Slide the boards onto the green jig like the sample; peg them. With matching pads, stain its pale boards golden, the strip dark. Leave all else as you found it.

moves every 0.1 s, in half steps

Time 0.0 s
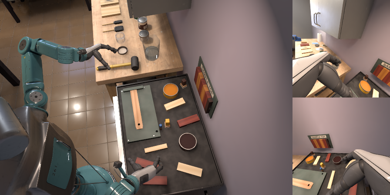C559 R479730315485568572599516505096t515488623i521606624m504606625e429748242 L440712436575564483481496402096t515512623i521394624m504394625e338702452

hold
B501504501
B505513504
B509526508
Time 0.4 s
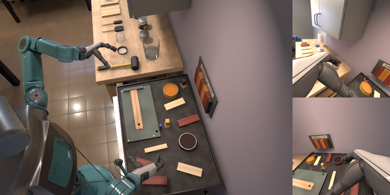C559 R480730319484568572598516506096t515488623i521606624m504606625e430748245 L440711440576564484482496402096t515512623i521394624m504394625e338702454

B513538511
B516547514
B518554516
B519557516
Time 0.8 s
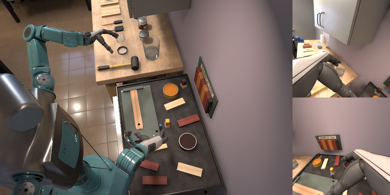C559 R486730348481568571598516511096t515488623i521606624m504606625e438748269 L441712467576564487486496401096t515512623i521394624m504394625e338702474

B519556516
B518552516
B516545514
B513536511
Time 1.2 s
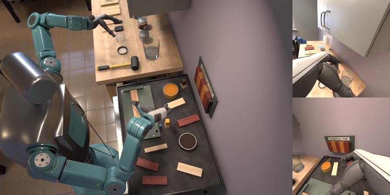C559 R491730377478568570597516515096t515488623i521606624m504606625e447748297 L441712494577564490491496401096t515512623i521394624m504394625e337702497

B509525507
B504513503
hold
hold
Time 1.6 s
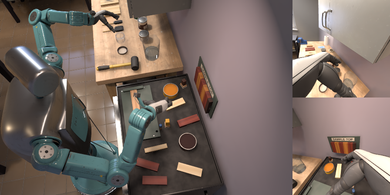C559 R492730383477568570597516516096t515488623i521606624m504606625e450748306 L440712500577564491492496400096t515512623i521394624m504394625e337702505

hold
hold
hold
hold
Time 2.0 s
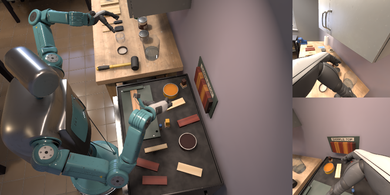C559 R492730383477568570597516516096t515488623i521606624m504606625e450748306 L440712500577564491492496400096t515512623i521394624m504394625e337702504

hold
hold
hold
E497501
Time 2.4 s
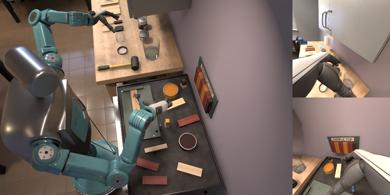C559 R492730383477568570597516516096t515488623i521606624m504606625e450748306 L440712500577564491492496400096t515512623i521394624m504394625e337702504

E481505
E453512
E419521
E389529
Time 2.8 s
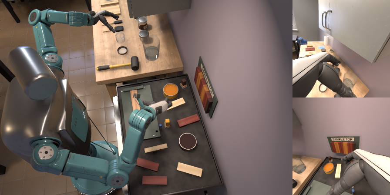C559 R492730383477568570597516516096t515488623i521606624m504606625e450748306 L440712500577564491492496400096t515512623i521394624m504394625e337702504

E370534
E364536
E372534
E393528
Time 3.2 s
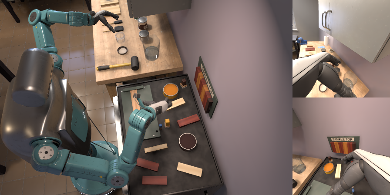C559 R492730383477568570597516516096t515488623i521606624m504606625e450748306 L440712499577564491492496400096t515512623i521394624m504394625e337702504

E425519
hold
hold
hold
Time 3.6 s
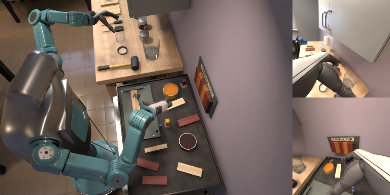C559 R492730383477568570597516516096t515488623i521606624m504606625e450748306 L440712499577564491492496400096t515512623i521394624m504394625e337702504

hold
hold
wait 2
R500504500 L500504500
R502518500e503520504 L502518500e495502495
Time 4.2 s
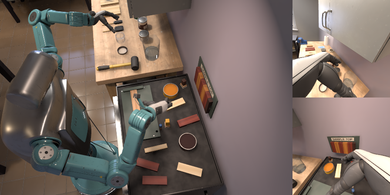C559 R492730383477568570597516516096t515488623i521606624m504606625e450748306 L440713500577563491492496400096t515512623i521394624m504394625e337702504

R502536500e505540505 L502534500e492512489
R502544502e507550507 L502542500e492520489
R500536502e509544506 L500536500e492522489
R496522501e507530505 L498524500e492512489
